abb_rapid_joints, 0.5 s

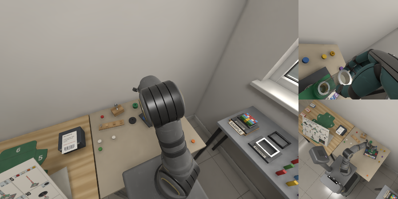R joints -26 18 -34 117 -42 29 88, 485 -113 174, 4 0 -100, 53 -85 2, 24, tips 12 20 104, 19 57 105, 3 55 105. Torso joints 578. Base. Camera 11 127 749, 62 -27 -74, -40 -92 0
MoveAbsJ [-26.1,17.9,-33.9,117.2,-42.0,29.5,88.3], vmax, fine, tool0;
g_MoveTo 23.9;
Set_thumb [12.2,19.5,104.1];
Set_index [18.7,56.8,105.5];
Set_middle [3.1,55.1,105.0];
Set_torso [578.3];
Set_base [0.0,0.0,0.0];

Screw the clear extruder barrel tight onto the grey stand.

MoveAbsJ [-22.1,43.9,-34.5,80.7,-11.6,79.9,122.3], vmax, fine, tool0;
g_MoveTo 9.0;
Set_thumb [15.8,37.5,99.0];
Set_index [17.6,42.7,101.3];
Set_middle [3.6,48.7,102.2];
Set_base [0.2,0.0,0.0];
